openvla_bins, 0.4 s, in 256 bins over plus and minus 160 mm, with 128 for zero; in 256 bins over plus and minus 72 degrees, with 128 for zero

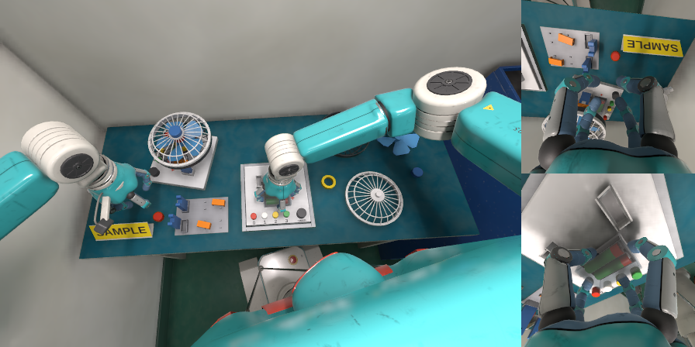R 47 64 676, 0 47 88, 19 87 -46, 46, tips 0 -29 121, 42 0 122, 0 30 121, -42 0 123. L -279 50 539, 1 37 93, -60 75 -29, 35, tips 0 25 123, 24 0 124, 0 -24 123, -24 0 124. Base. Camera 694, -2 -38 -93

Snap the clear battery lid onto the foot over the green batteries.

129 131 135 128 128 128 62 128 128 129 128 128 128 128 128 128 128 128 128 128 128 128 128 128 128 71 128 128 128 128 128 128 128 128 128 128 128 128 128 128 128
